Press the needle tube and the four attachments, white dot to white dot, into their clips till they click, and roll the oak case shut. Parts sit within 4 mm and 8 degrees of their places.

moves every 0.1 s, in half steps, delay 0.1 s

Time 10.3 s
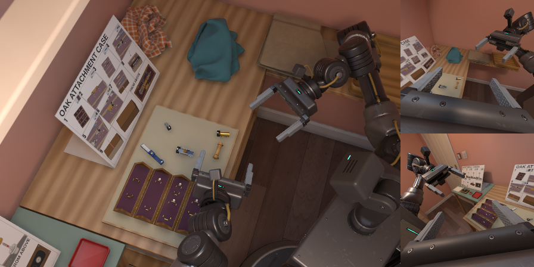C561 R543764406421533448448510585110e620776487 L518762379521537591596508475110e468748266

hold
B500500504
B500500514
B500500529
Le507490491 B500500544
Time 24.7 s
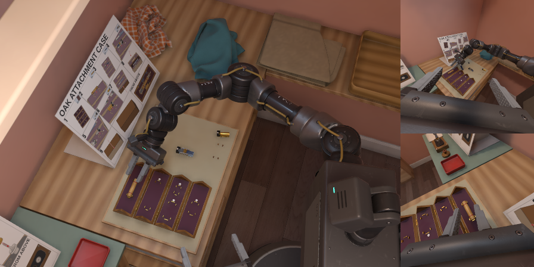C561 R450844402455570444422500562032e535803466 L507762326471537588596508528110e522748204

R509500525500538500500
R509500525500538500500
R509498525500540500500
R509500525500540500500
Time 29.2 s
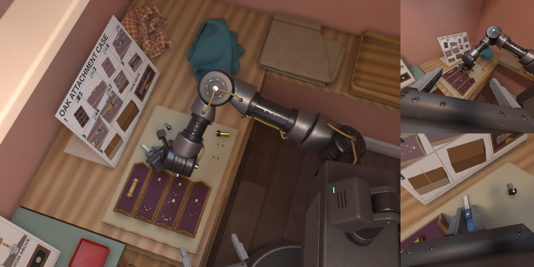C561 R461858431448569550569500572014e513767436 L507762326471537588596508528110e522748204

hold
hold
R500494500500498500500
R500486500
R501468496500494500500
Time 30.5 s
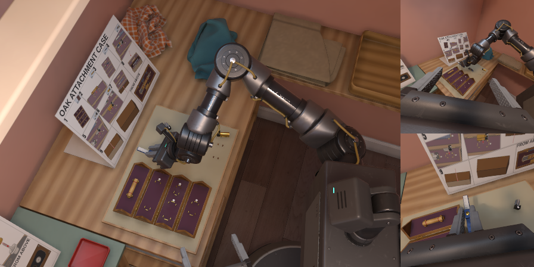C561 R461844423434571526537500593013e524757450 L507762326471537588596508528110e522748204

R504500472500458500500
R502500471498460499500
R502500471498460499500
R504500472498460499500
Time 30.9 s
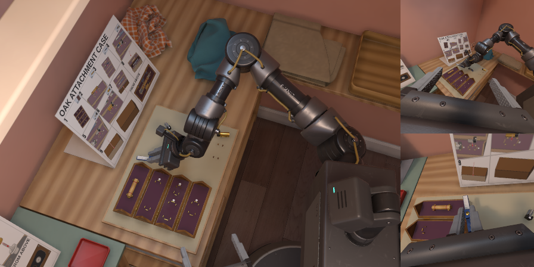C561 R462844418430571507510500600013e532762462 L507762326471537588596508528110e522748204

R504500472498458499500
R504500472500460497500
R504500472501460498500
R502500471500460500500
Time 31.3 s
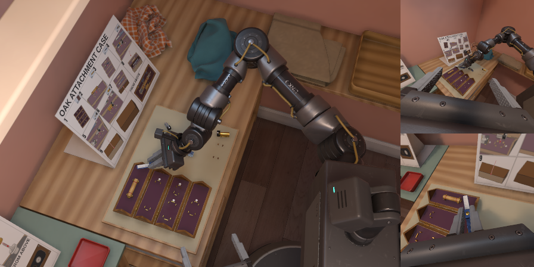C561 R463844412432572487481500598013e539766470 L507762326471537588596508528110e522748204

R502500471498460499500
R504500472498460499500e509502507
R504500472501460498500e505500504
R504500472501460498500e500502500
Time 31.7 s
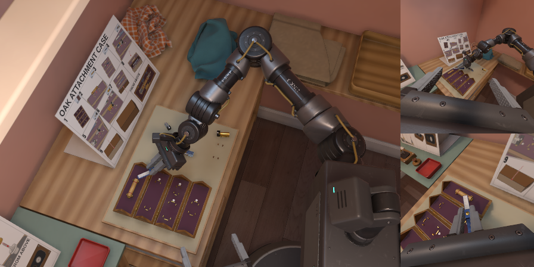C561 R463844407438572471457500591013e542769473 L507762326471537588596508528110e522748204

R505500471501460498500
R504498472500460500500
R504500472500460500500
R504500472501460498500
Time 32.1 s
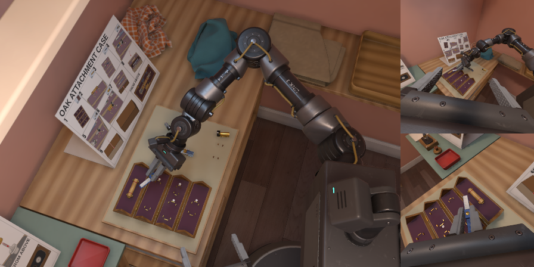C561 R464844401450573453431500572013e541769473 L507762326471537588596508528110e522748204

R502500471501460498500
R502502471501460498500
R504506472501462498500
R504518475501466498500
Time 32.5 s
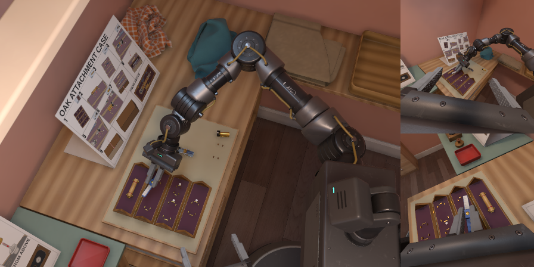C561 R464844395466574442413500550013e537769469 L507762326471537588596508528110e522748204

R503532480500472500500
R503538487500480500500
R502532491500488500500
R501522496500494500500
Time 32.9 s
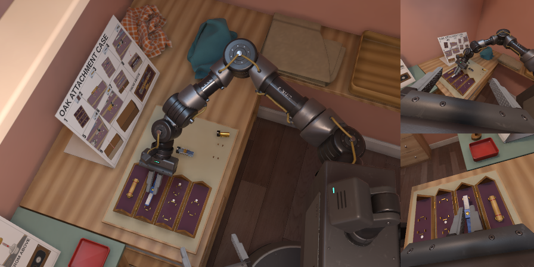C561 R465850391478574437406500534013e532772465 L507762326471537588596508528110e522748204

hold
R500502500
hold
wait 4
R500506500
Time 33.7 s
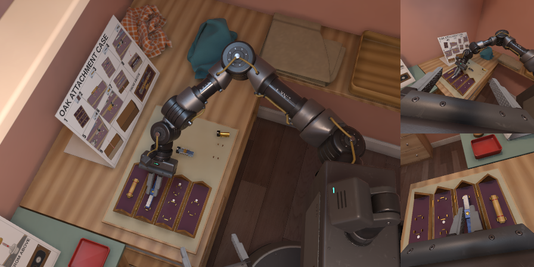C561 R465852391479574437405500532013e531773464 L507762326471537588596508528110e522748204

R499512502
R499514502
R500510500
R501506498e495496493
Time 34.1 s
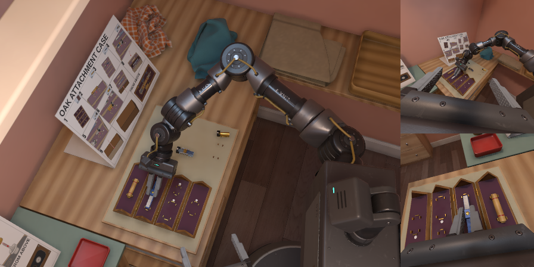C561 R465855391479574436405500532013e530775464 L507762326471537588596508528110e522748204

R500502497e495494493
R499500494
R499502494499500502500
R500502497496498502500
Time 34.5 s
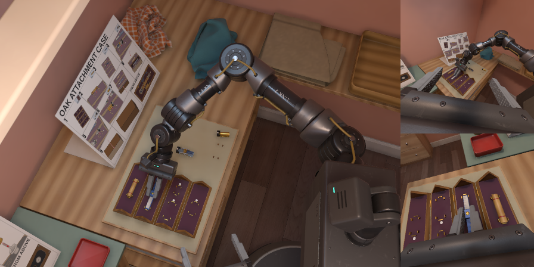C561 R464855390479574436405500532013e530774463 L507762326471537588596508528110e522748204

R500502500493500502500
R500504500492500501500
R500506500493500502500
R500510500496500502500
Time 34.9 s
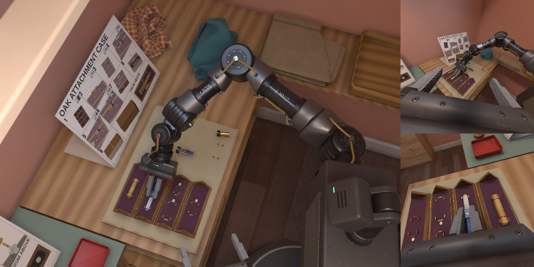C561 R464856390478571433405500532013e531776464 L507762326471537588596508528110e522748204

R500516500
R500520500
R500522500
hold
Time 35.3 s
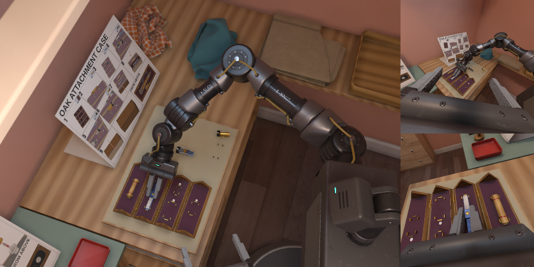C561 R464856390476569431405499532013e531778465 L507762326471537588596508528110e522748204

hold
R500506500
R500494500
R500490497
hold
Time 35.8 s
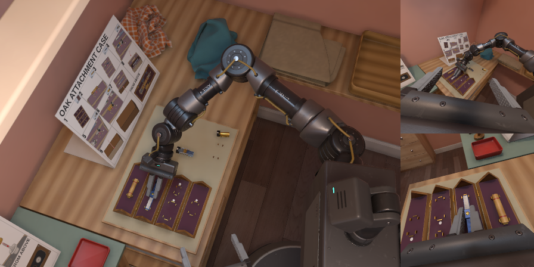C561 R464856390477570432405500532013e531778465 L506763326471537588596508528110e522748204

R501492498
hold
hold
hold
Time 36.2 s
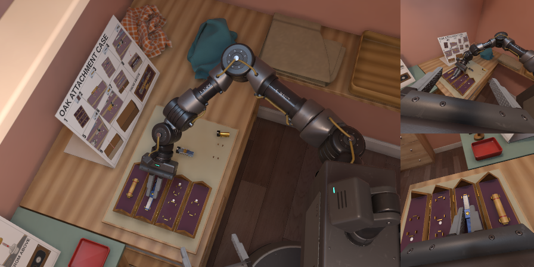C561 R464855390477570432405500532013e531777465 L507762326471537588596508528110e522748204

R500502500
R500506500
hold
hold
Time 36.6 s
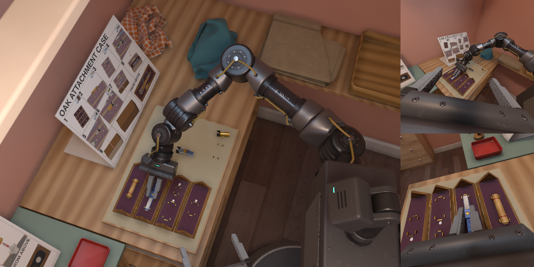C561 R464856390477570432405500532013e531778465 L507762326471537588596508528110e522748204

R502500501
hold
hold
R502500501500500500525
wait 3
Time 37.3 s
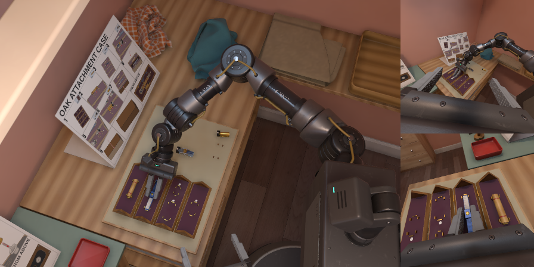C561 R464856390477569432405500532024e531778465 L507762326471537588596508528110e522748204

hold
hold
R500494500
R502484501500502500500
R505464507501508498500
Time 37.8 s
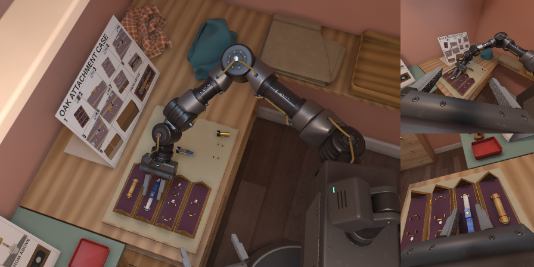C561 R464856390477569432405500532038e531778465 L507762326471537588596508528110e522748204

R510444516501516498500
R516442525503526500500
R520460533504534498500
R522480537504538498500
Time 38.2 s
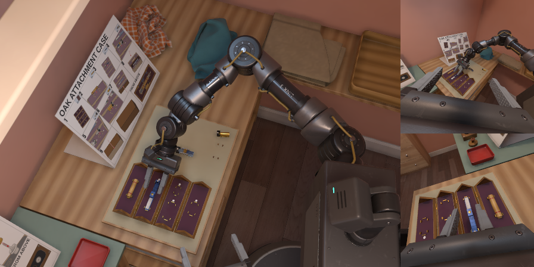C561 R466847393470570435409500542038e537772470 L507762326471537588596508528110e522748204

R520492539502540497500
R522498540502540497500e535490523
R523500539504538495500
R523500536505538497500
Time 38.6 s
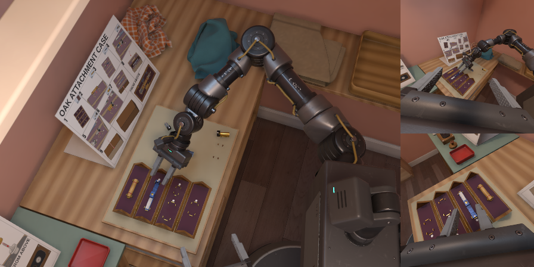C561 R470844401455572448424500565038e546770476 L507762326471537588596508528110e522748204

R522500537504538498500
R522500537502540497500
R522502540501540496500
R522500537502540494500
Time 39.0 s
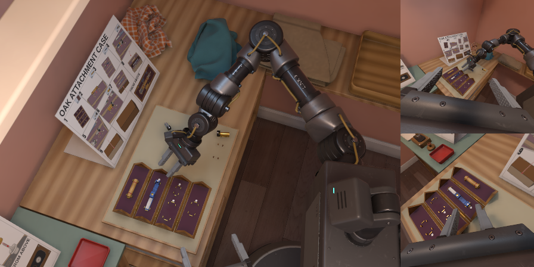C561 R475844408445574461442500582038e551769479 L507762326471537588596508528110e522748204

R522500537504538495500
R522500537504538495500
R522500537501540496500e491472488
R522500537501540496500e489478489
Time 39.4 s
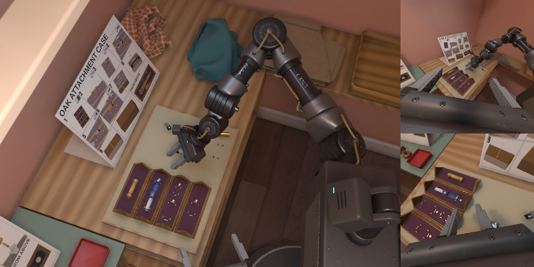C561 R480844416439577481471500596038e552766479 L507762326471537588596508528110e522748204

R522500537501540496500e486488489
R520502539502540494500e480486484
R520500539502540494500
R520508536501538496500
